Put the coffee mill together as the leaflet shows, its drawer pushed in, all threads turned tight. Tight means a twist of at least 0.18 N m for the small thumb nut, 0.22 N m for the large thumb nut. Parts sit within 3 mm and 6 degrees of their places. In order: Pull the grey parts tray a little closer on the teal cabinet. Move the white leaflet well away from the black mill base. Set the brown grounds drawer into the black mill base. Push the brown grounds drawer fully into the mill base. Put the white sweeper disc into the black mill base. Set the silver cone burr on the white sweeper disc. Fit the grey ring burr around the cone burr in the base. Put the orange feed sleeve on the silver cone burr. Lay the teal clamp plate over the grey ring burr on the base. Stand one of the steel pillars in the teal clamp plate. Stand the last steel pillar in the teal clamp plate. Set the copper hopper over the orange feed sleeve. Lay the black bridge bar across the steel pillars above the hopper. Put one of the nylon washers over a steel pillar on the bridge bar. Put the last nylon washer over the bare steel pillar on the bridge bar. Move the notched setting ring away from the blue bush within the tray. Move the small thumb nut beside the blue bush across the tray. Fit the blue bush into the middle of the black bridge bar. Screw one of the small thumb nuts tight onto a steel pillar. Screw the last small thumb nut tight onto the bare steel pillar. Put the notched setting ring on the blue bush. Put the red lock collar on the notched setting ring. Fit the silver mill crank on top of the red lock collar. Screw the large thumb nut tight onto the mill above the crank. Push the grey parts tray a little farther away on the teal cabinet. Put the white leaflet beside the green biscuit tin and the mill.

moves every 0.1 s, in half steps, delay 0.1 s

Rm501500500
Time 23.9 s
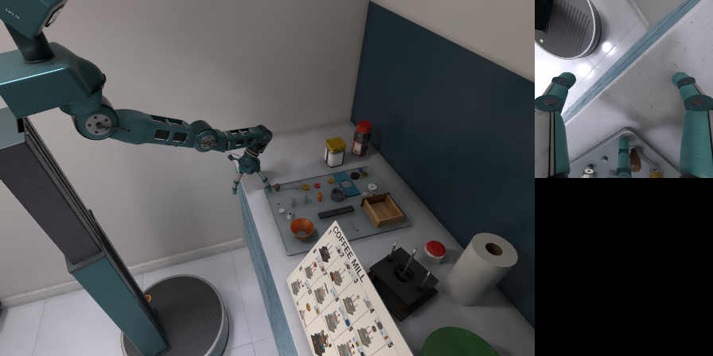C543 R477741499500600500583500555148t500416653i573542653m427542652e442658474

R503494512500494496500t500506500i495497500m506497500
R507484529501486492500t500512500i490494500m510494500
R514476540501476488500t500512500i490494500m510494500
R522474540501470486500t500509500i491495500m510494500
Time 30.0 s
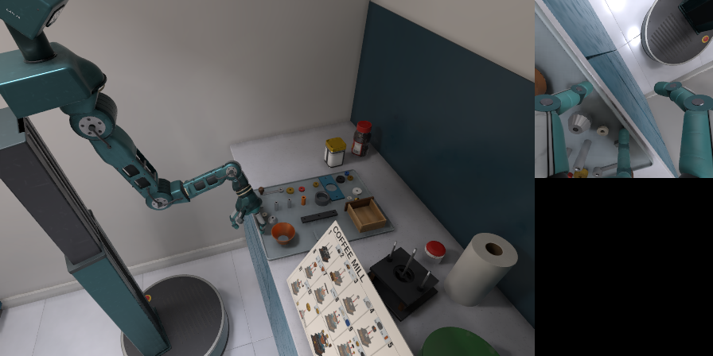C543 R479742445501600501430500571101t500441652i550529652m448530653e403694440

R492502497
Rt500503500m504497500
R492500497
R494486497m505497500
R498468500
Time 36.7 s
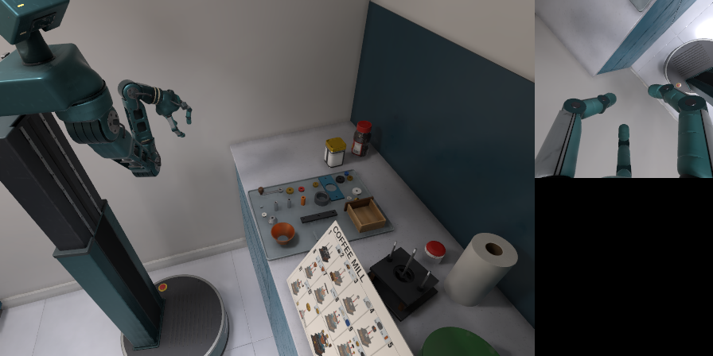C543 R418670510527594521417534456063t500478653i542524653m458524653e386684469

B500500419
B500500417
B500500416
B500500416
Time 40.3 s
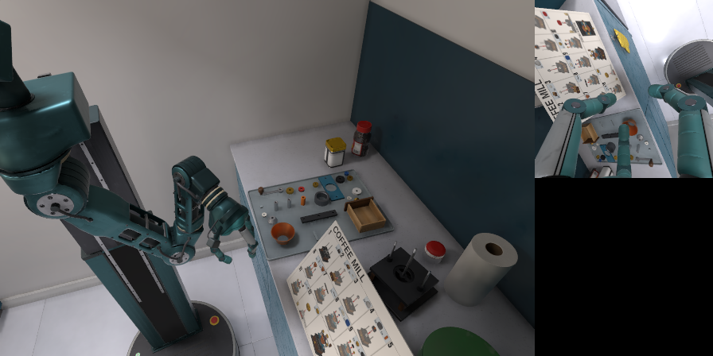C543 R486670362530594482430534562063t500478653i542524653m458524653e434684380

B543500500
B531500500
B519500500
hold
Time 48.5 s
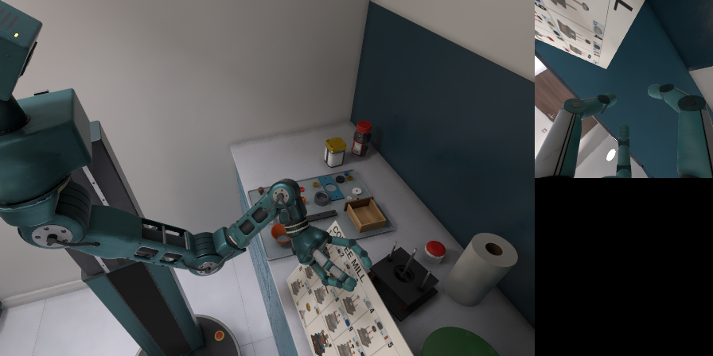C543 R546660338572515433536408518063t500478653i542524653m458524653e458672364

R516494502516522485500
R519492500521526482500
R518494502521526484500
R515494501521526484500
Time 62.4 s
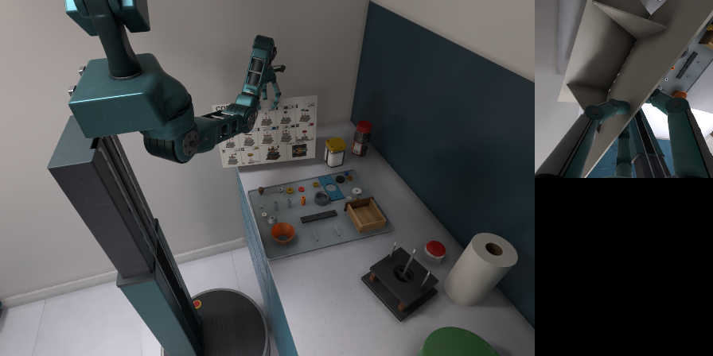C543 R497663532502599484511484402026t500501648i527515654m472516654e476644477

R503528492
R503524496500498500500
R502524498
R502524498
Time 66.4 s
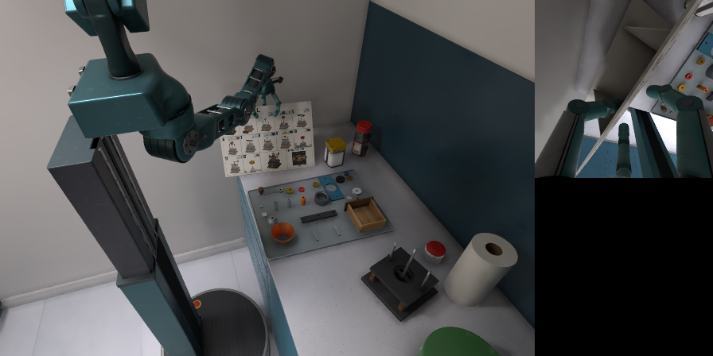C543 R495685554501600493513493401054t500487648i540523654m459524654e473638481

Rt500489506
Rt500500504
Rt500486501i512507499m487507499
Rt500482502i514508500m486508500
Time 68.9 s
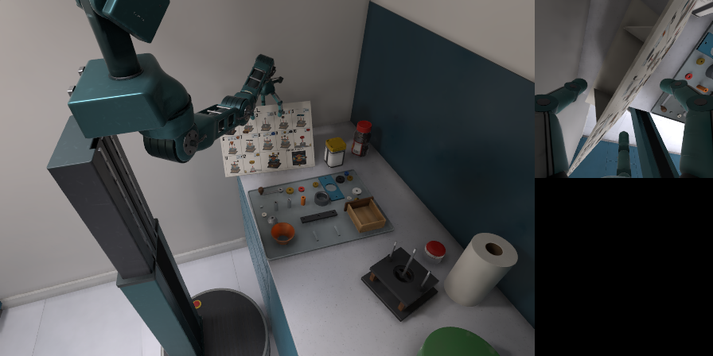C543 R495685554501600493513493401117t500433652i558533653m442533653e473638481

E363514
E386512
E414509
E447505
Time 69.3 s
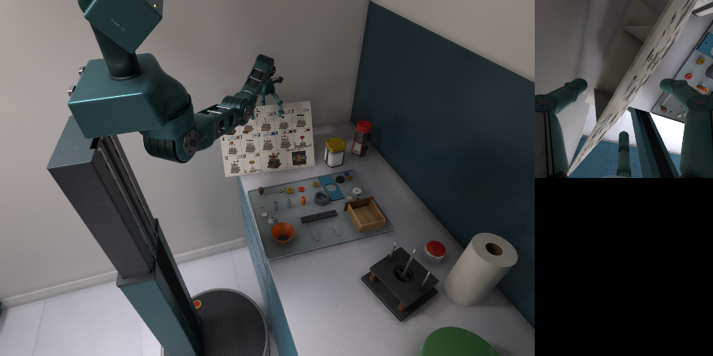C543 R495685554501600493513493401117t500433652i558533653m442533653e473638481

hold
hold
hold
hold
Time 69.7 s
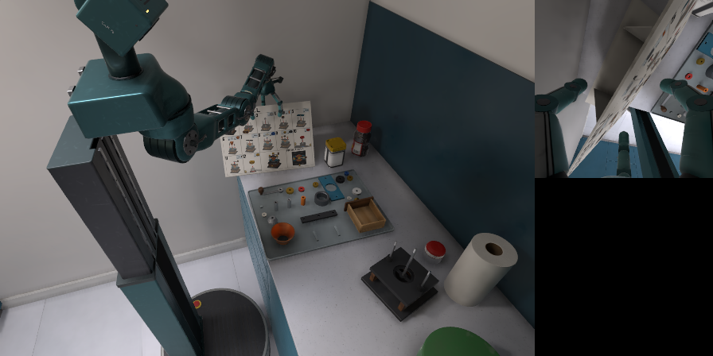C543 R495685554501600493513493401117t500433652i558533653m442533653e473638481

hold
hold
R500470500
R502440496t500497500i503502500m497502500
R510424482502504500500
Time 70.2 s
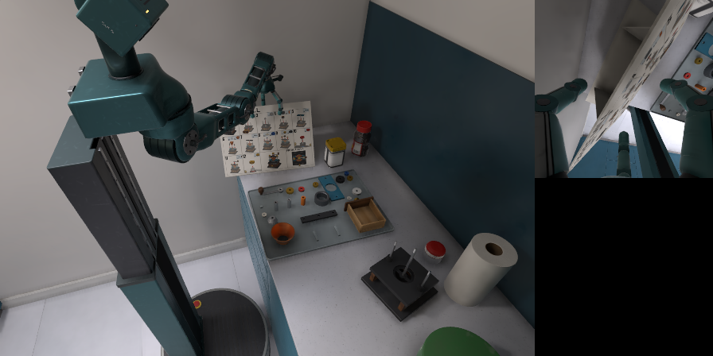C543 R495680554501600493513493401117t500432652i558533653m442533653e473637481

R519430462504510500500
R531450437506516500500
R540472415506520500500
R546490403504522500500
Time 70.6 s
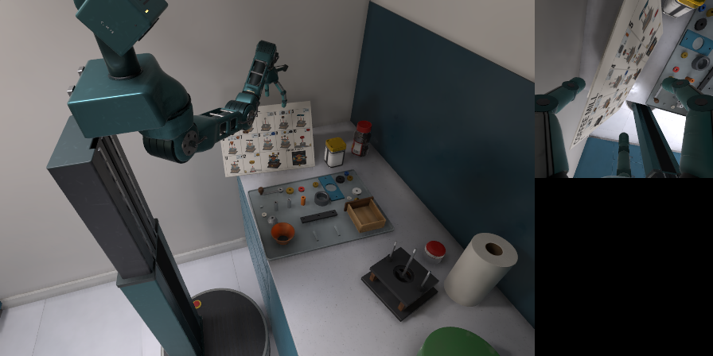C543 R500667544501600497504497400123t500430652i561535653m439535653e476641478

R548500403504522500500
R548508403504522500500
R546512405502522500500
R546514405502522500500
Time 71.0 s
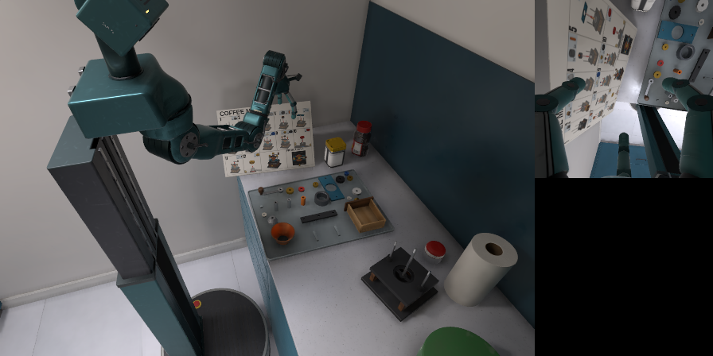C543 R510667524502600502488502401123t500430652i561535653m439535653e481655467

R546516405502522498500
R546516403502522498500
R546516403502520500500
R546518405502520500500
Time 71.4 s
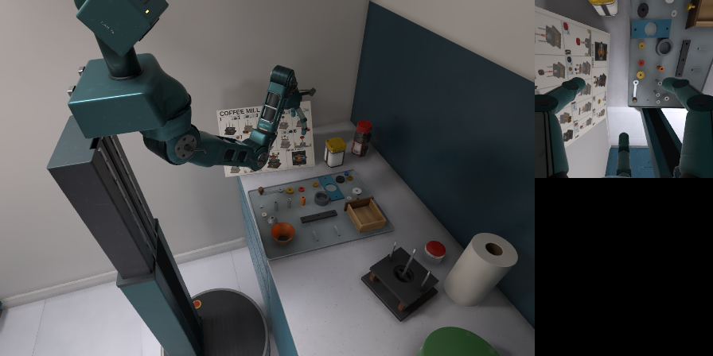C543 R520670503503600504472505404123t500430652i561535653m439535653e486665455

R544518405502522500500
R544516405502522500500
R544516407500520500500
R542516405500520500500
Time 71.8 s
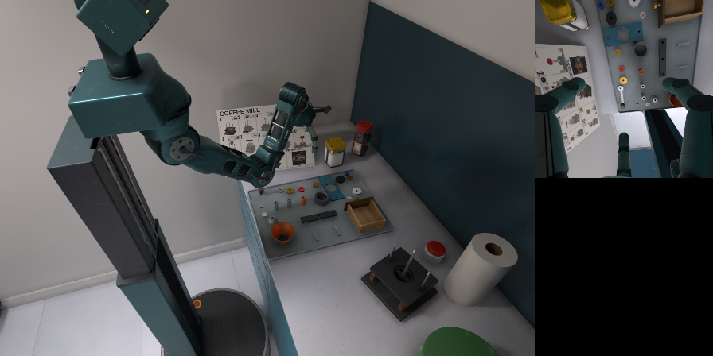C543 R530674482504600506457507410123t500430652i561535653m439535653e490672442

R542516405502520500500
R542514405502520500500
R540512405500520500500
R540512403498520500500
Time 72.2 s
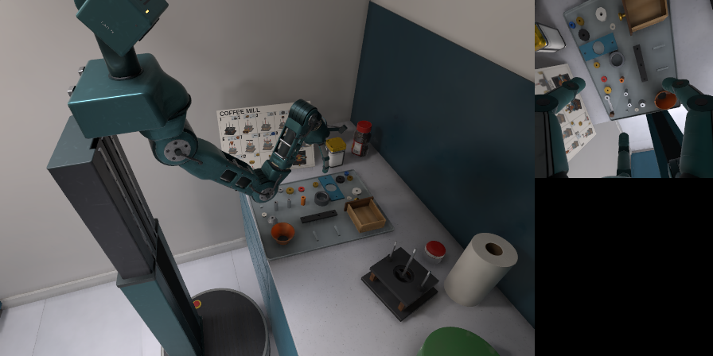C543 R539677461505600507444509418123t500430652i561535653m439535653e493676429

R538512403498520502500
R538510403500520502500
R538508403498520502500
R538508403498520502500
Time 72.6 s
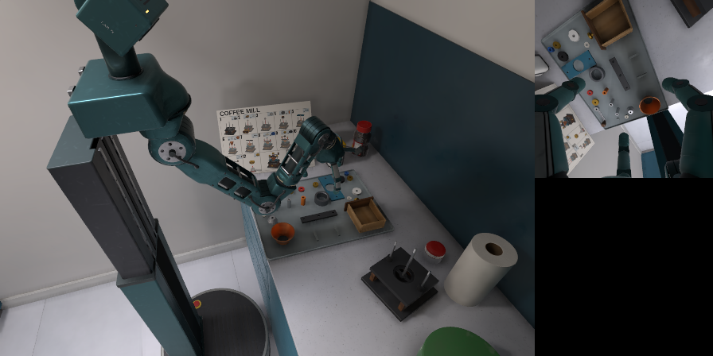C543 R548680440505600506432508427123t500430652i561535653m439535653e495677417

R538508401498520500500
R536508403498520500500
R536508403498520502500
R538510403498520502500
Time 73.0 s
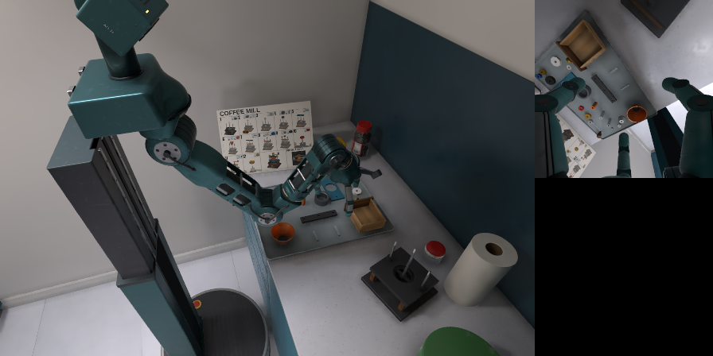C543 R556681418504600505421506439123t500430652i561535653m439535653e498676406

R538512403496520502500
R540512403496520502500
R540512405498520502500
R542514405498520502500
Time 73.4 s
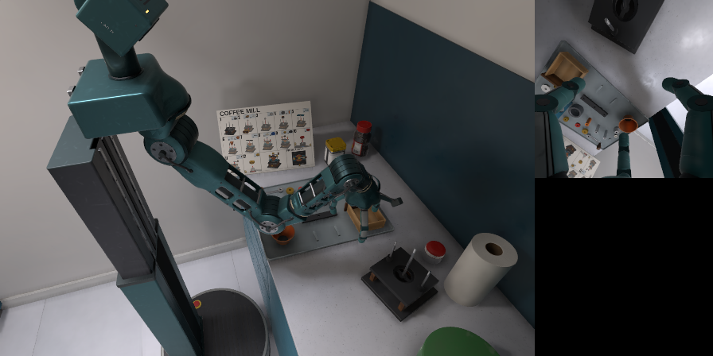C543 R565684397502600503413503451123t500430652i561535653m439535653e501673396

R544520407496520502500
R548526413496520502500
R551532421498518500500
R545534443498514500500
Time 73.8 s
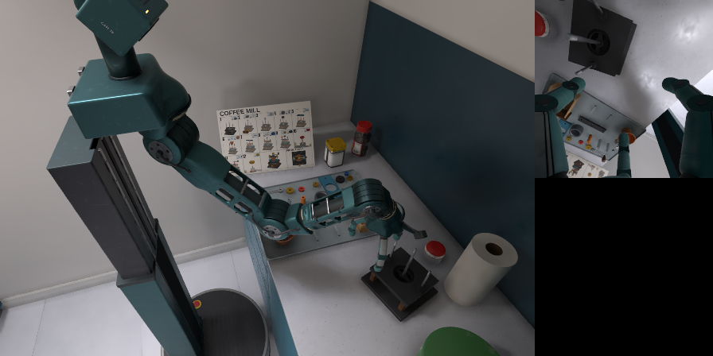C543 R575689377500600501406500465123t500430652i561535653m439535653e505668387

R537532467498510500500
R522520488
R508508498
hold
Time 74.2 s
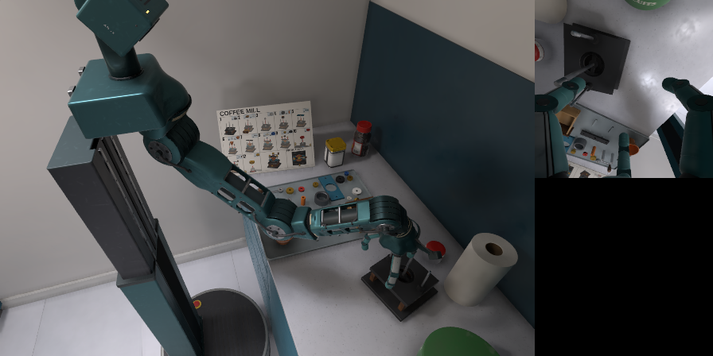C543 R581695370499600501404499471123t500430652i561535653m439535653e507663384

R500500502
hold
hold
R502518502
R502536504
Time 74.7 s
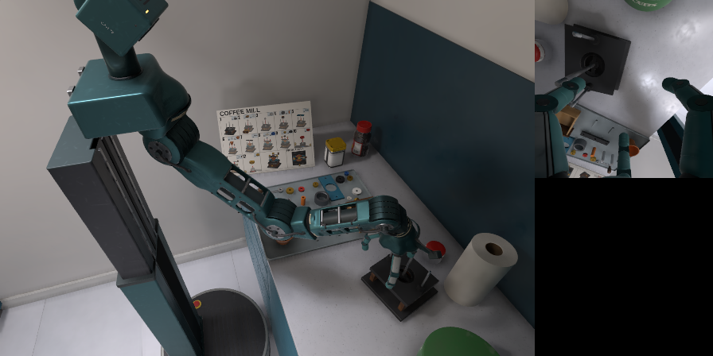C543 R581695370500600500404500470123t500430652i561535653m439535653e507663384

R502548504498500500500
R502550502
R500546502
R500540500
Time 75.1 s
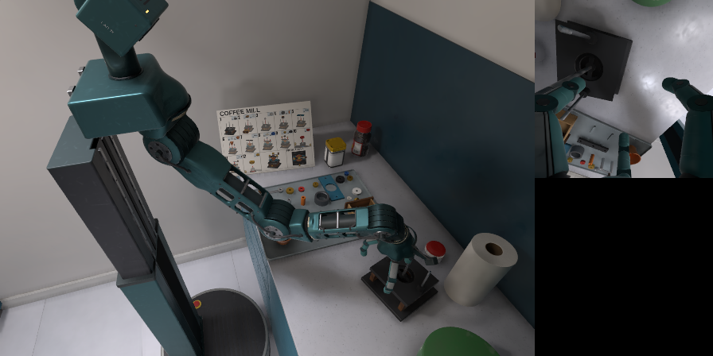C543 R582704371499600500404499470123t500430652i561535653m439535653e505666385

R500538500500500498500
R500540500
R500540500
R500542500
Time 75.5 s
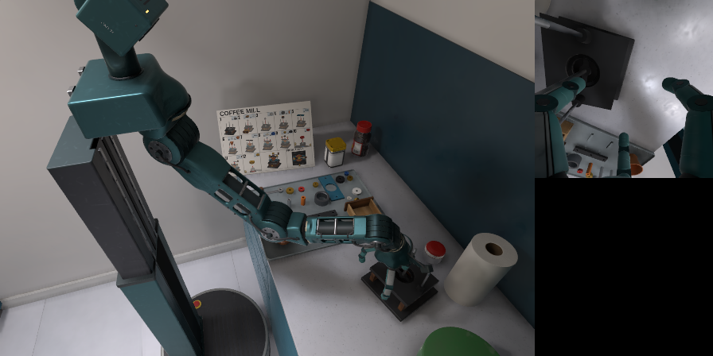C543 R582713371500600500404500470123t500430652i561535653m439535653e503668386

R500544500
R500544500
R500538500
R498530500
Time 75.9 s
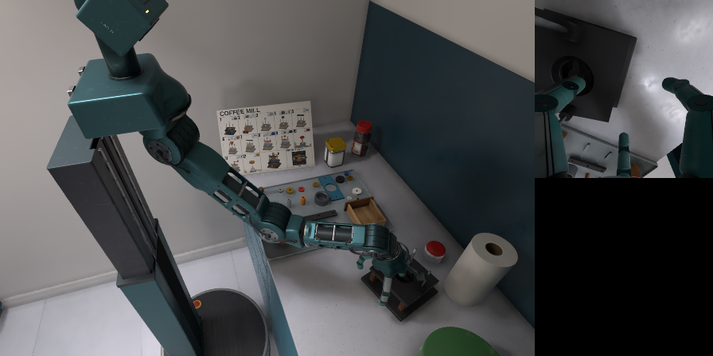C543 R582722371500600500404500470123t500430652i561535653m439535653e502669386

R496518498
R492508494
R490504494
R488504492
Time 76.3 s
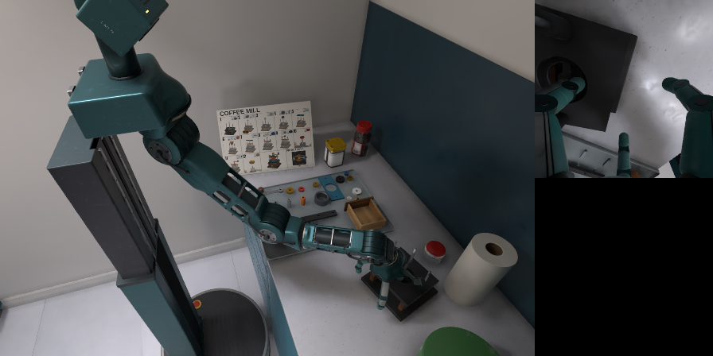C543 R581727371501600500404500470124t500428652i561535653m439535653e501670386

R484504488t500503501
R480504486t500505501
R476504484t500509502
R474506484t500510502
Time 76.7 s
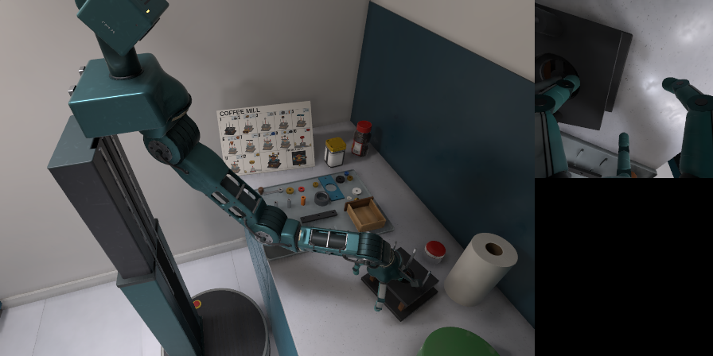C543 R579727369502600500405502470128t500423651i561535653m439535653e499673385

R472506480t500515503
R470504479t500520504
R466504475t500525505
R464504473t500530505
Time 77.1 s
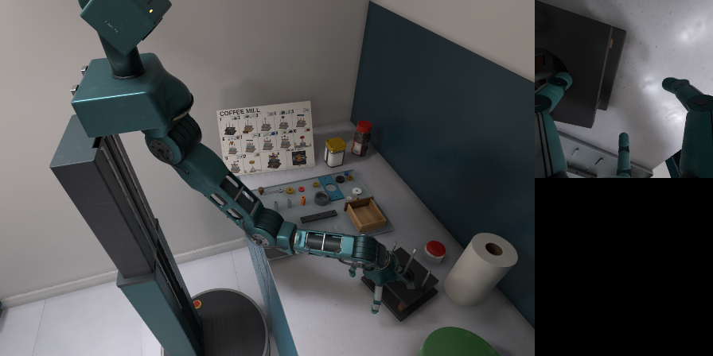C543 R576727368502600500405502469135t500413648i561535653m439535653e496675385

R464502471t500535505
R464502473t500540505
R464508475t500542505
R474522488t500531501
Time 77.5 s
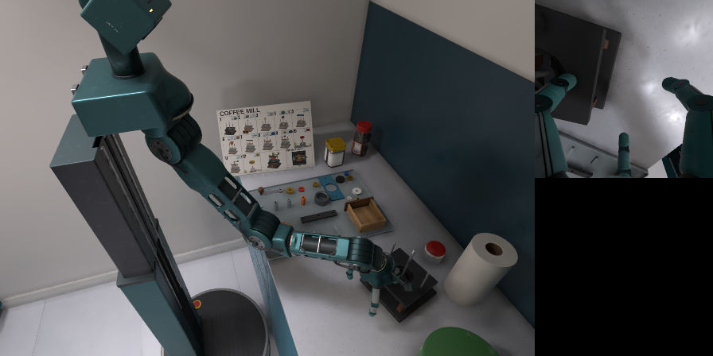C543 R573725364504600499405504469126t500426651i561535653m439535653e493677384

R492526498t500521500
R510508506t500489501
Rt500477501
Rt500478500
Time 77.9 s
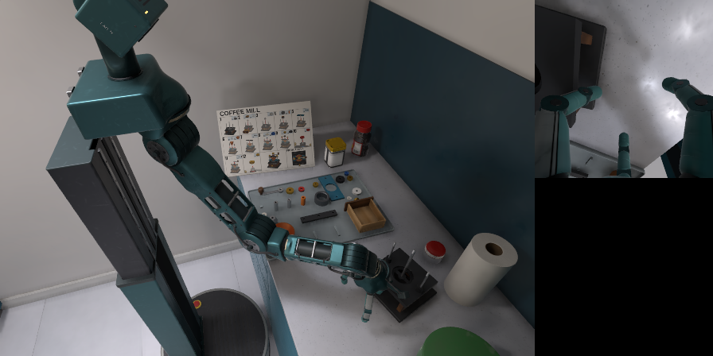C543 R570728363501600500404501471108t500453653i561535653m439535653e492678384

Rt500488499
Rt500490498
Rt500492498
R510494504t500492498
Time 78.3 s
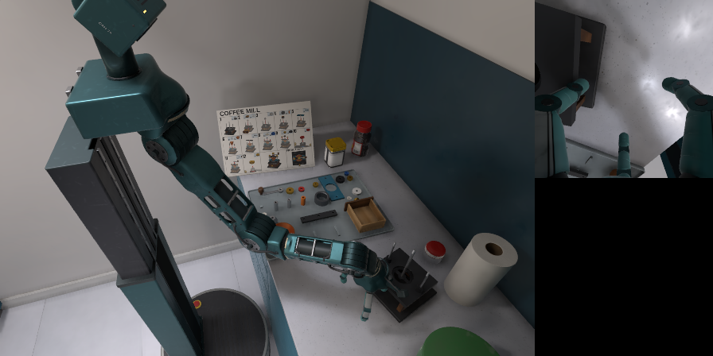C543 R568727363500600500404500471121t500434654i561535653m439535653e492678384

R518484510t500491498
R520458512t500489498
R516426510t500485498
R512420514498490500500t500483497
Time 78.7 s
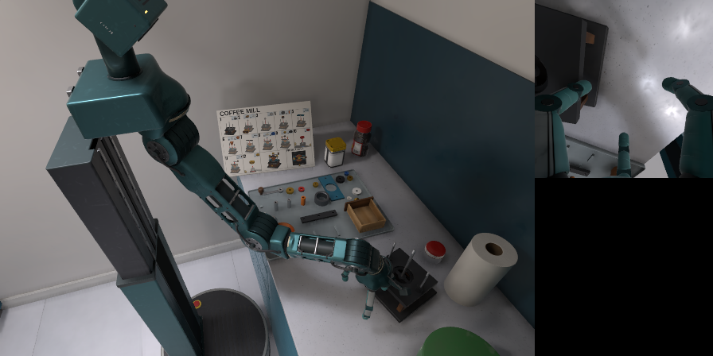C543 R570724363499600499404499471118t500438653i561535653m439535653e493677384

R502442518492478506500t500499500
R502458522488468506500t500505501
R500468524488466508500t500507502
R502472526488464508500
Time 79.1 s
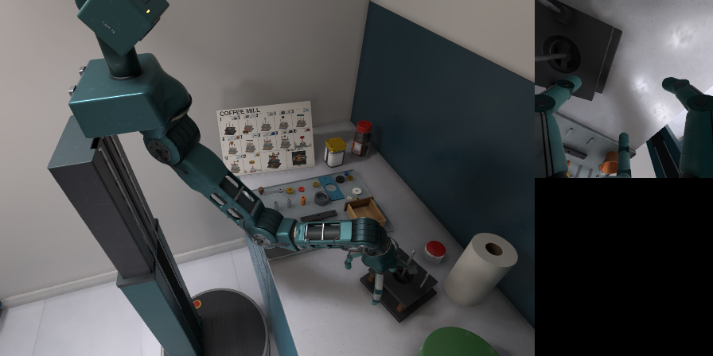C543 R572710367498600494410495457126t500425652i561535653m439535653e498673385

R502476528488464508500
R507478530488466508500
R506480528486466508500
R509482530488466508500
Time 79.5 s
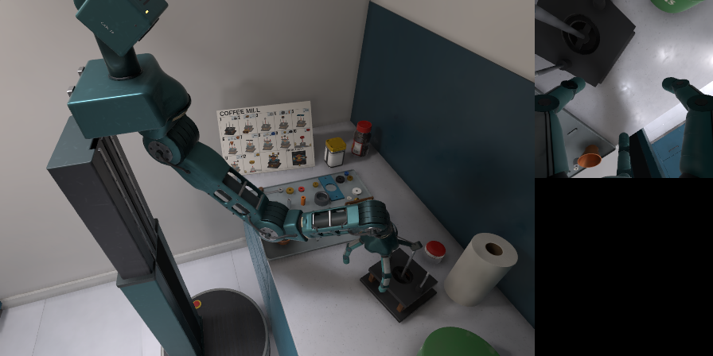C543 R572704373495599484425485436124t500429653i561535653m439535653e503669388

R509482530488466508500
R511482530488466508500
R513484532488464508500
R515486532486464508500
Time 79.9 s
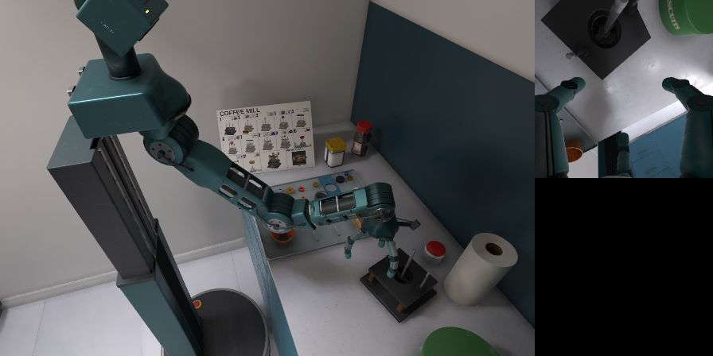C543 R574700379495596473445474421124t500430653i561535653m439535653e507666392

R515488532486466506500
R517488532488466506500
R517488532488466508500
R519490532488466508500
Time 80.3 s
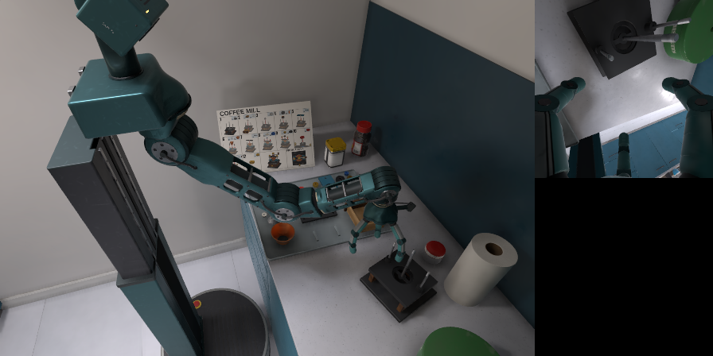C543 R578698386499593462470464412124t500430653i561535653m439535653e512661398

R519492532488466508500
R519492532488466508500
R519494532488466508500
R521496530488466508500
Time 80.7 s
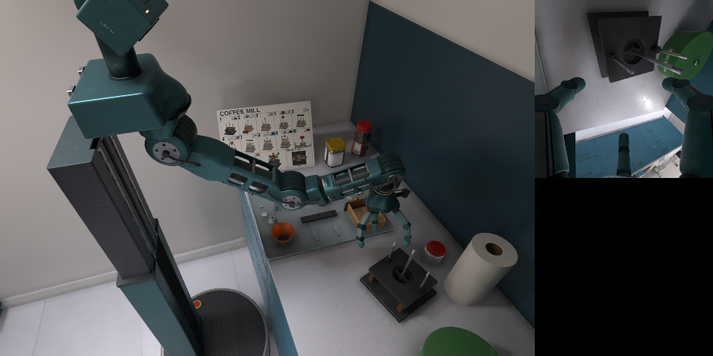C543 R582696392504589454496454411124t500430653i561535653m439535653e516656404

R521496530488464508500
R519498530488464508500
R517498530488466506500
R517498530488466506500
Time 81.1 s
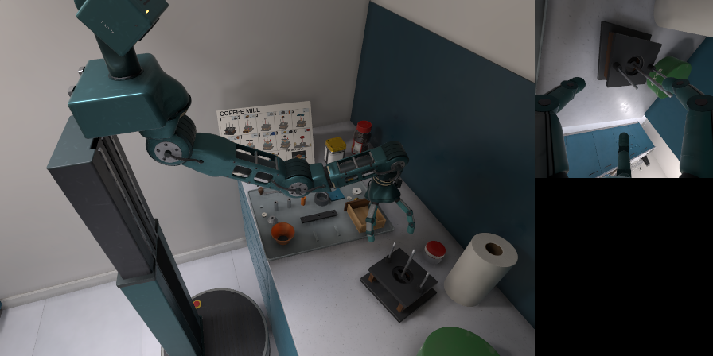C543 R586695399511585448522447418124t500430653i561535653m439535653e519650410

R515498530488466508500
R514498528490464508500
R512498528490464508500
R512498526490466508500
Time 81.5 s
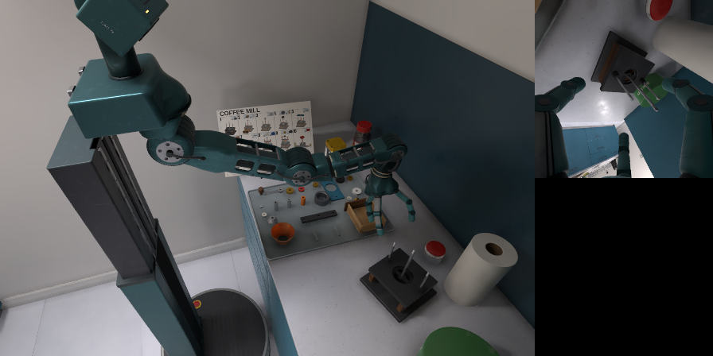C543 R590694405521581445545442432124t500430653i561535653m439535653e521645416

R510498528490466508500
R508498522492472504500
R504500510496486502500
hold
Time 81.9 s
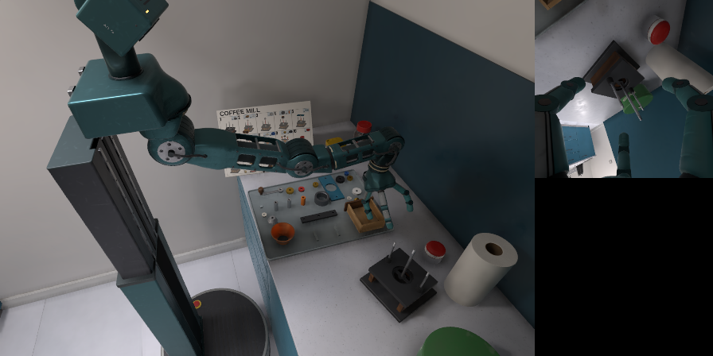C543 R593694411531578446563441450124t500430653i561535653m439535653e522641420

R500500498
hold
hold
R504500512494486504500
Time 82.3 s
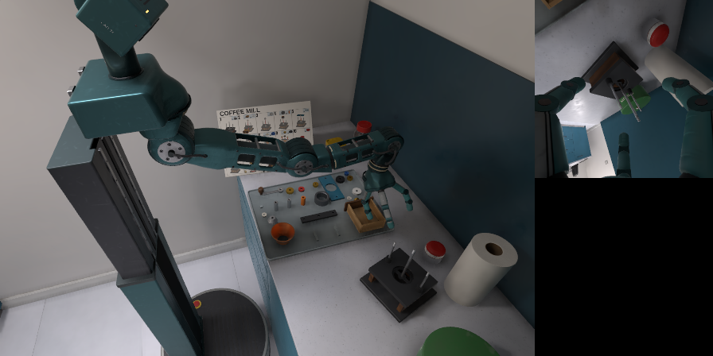C543 R593694411531578446564441451124t500430653i561535653m439535653e522641421

R508498524490470506500
R509496528490464506500
R507498528490464508500
R508498526488466508500
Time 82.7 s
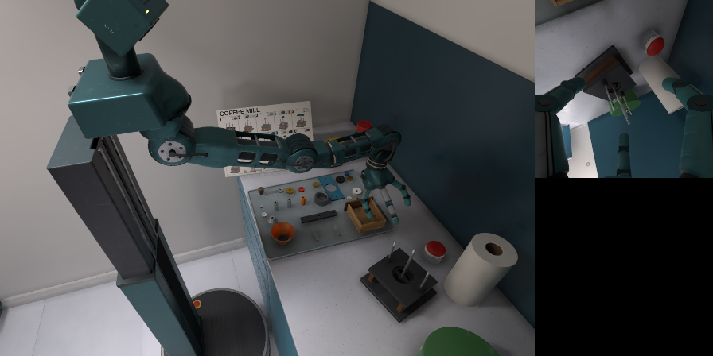C543 R594694415538577448574441467124t500430653i561535653m439535653e521640424

R508496526488466508500
R506496524490464508500
R506496526490464510500
R504496526488466510500
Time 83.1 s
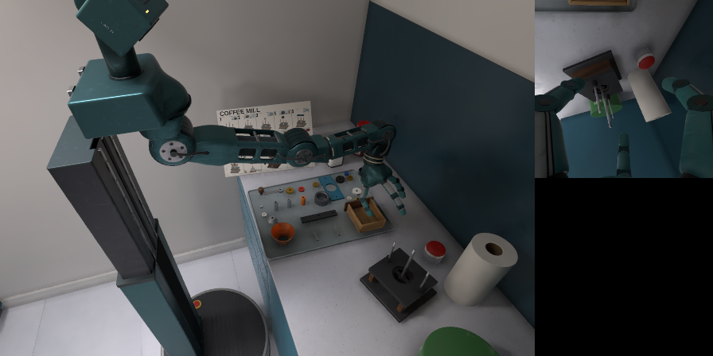C543 R596693420546575453583444493124t500430653i561535653m439535653e521638428

R504494526488466508500
R504496526490466510500
R504494526490466510500
R502492526490466510500
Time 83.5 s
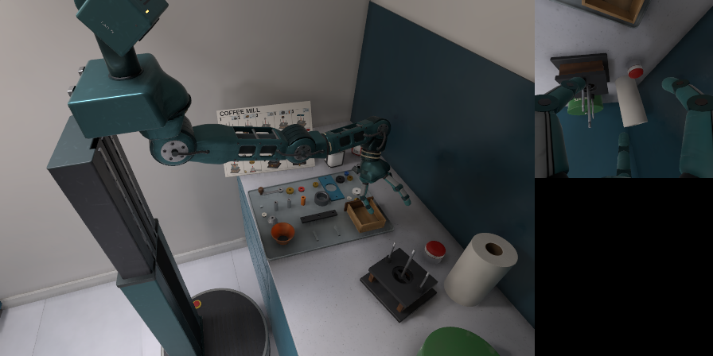C543 R598692426552575460585452520124t500430653i561535653m439535653e520636431

R500494526488466510500
R500492526488466512500
R500490526488466512500
R498486526488466512500
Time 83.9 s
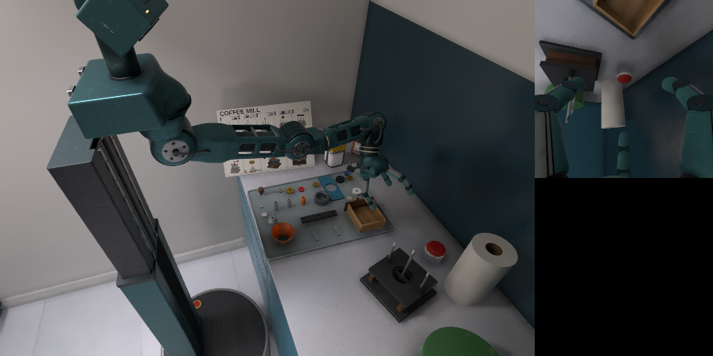C543 R598691432555577468580461545124t500430653i561535653m439535653e519636435

R498486526488468514500
R496486526488468514500
R495484528488468514500
R492486526488468514500
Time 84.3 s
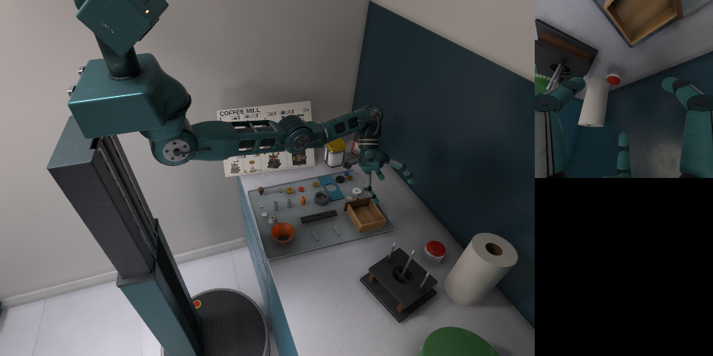C543 R598687438554580475569474567124t500430653i561535653m439535653e519634438

R494482526488468514500
R491484528488468514500
R490482526488468514500
R488482524488468514500
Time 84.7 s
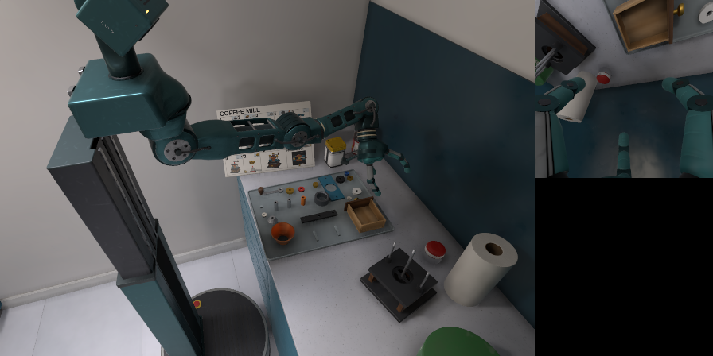C543 R596684445550584481552488584124t500430653i561535653m439535653e517633441

R486480526488468514500
R484480526488468514500
R482478526488468514500
R480478524488468514500
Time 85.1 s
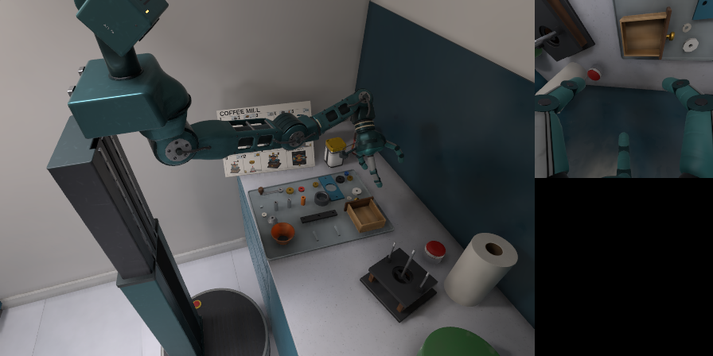C543 R593680450545588485531501595124t500430653i561535653m439535653e515635444

R482480524486468516500
R482480524486468516500
R480476524488468514500
R478478522488468514500
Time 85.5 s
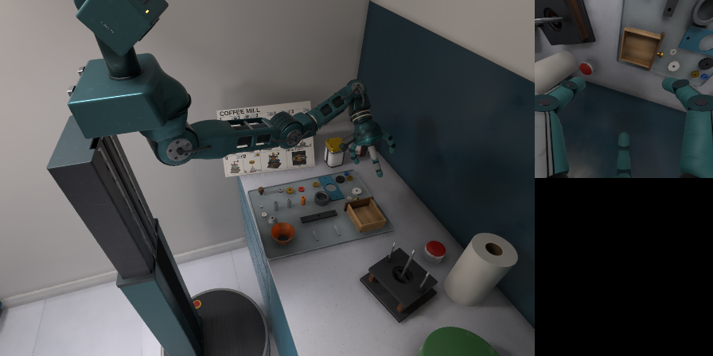C543 R589675456538592486506512599124t500430653i561535653m439535653e513636448

R480480522488468514500
R484482518490472512500
R488486514494480508500
R492492508496490504500
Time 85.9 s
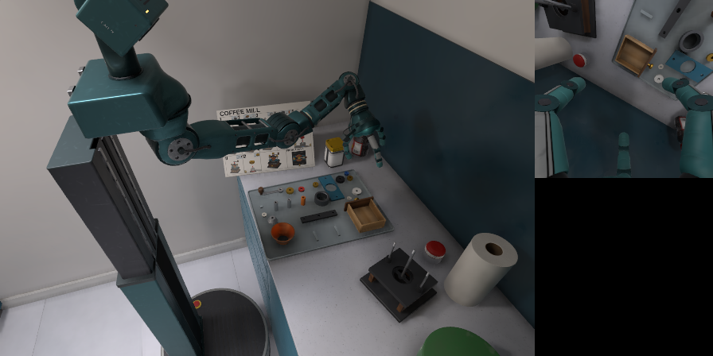C543 R585671461531594487481520596124t500430653i561535653m439535653e511638450

hold
hold
hold
Rt500515501i485491501m514492501
Rt500524502i484491501m516491501
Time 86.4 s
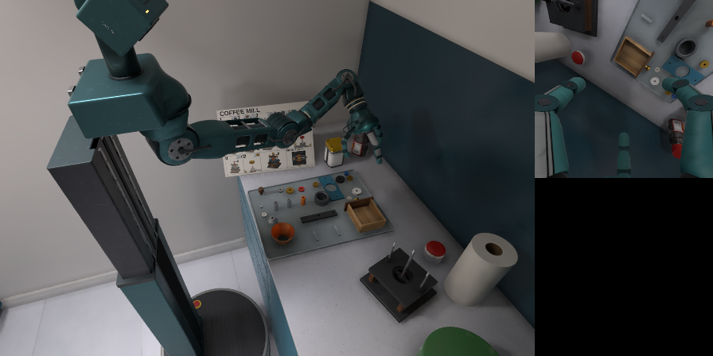C543 R584670462530594486476521595124t500430653i561535653m439535653e510639451

Rt500524501i484491501m516491501
Rt500520500i484491499m516491499
Rt500518500i486492499m515491499
Rt500515500i487492499m514492499
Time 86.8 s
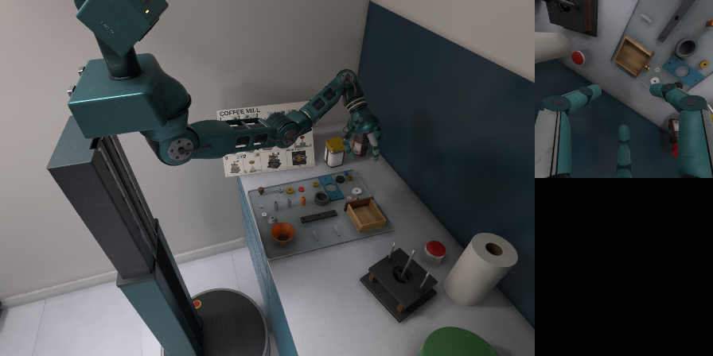C543 R584670462530594486476521595079t500456654i543525654m457525654e510638451

Rt500515499i491495499m509495499
Rt500516498
Rt500514498
hold
